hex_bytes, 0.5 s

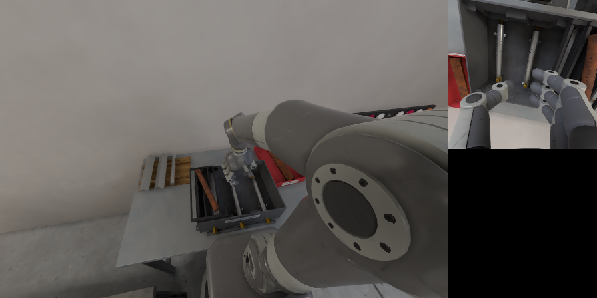R 71 576 396, 8 100 5, -95 9 -29, 33, tips 0 -29 176, 30 27 178, 0 27 178, -30 27 178. Base. Camera 788, 0 72 70, 100 0 0

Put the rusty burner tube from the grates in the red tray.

79CD9A755701833669C7F800800800800800800800800800800800800800800800
